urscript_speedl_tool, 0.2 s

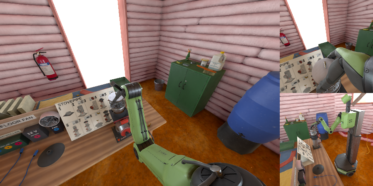R -150 372 464, -63 77 11, 17 0 99, 94, tips 15 -8 124, 20 102 125, 4 101 125, -13 98 122. Base. Head -26 36. Camera 732, 0 59 81, 100 0 0

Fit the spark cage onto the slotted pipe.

speedl(in_tool([-0.024, -0.004, 0.027, 0.00, -0.02, 0.00]), a=5)
rq_move(44)
set_thumb([0.000, 0.000, 0.000])
set_index([0.000, 0.000, 0.000])
set_middle([0.000, 0.000, 0.000])
set_ring([0.000, 0.000, 0.000])
set_base([0.000, 0.000, 0.00])
set_head([0.00, 0.00])
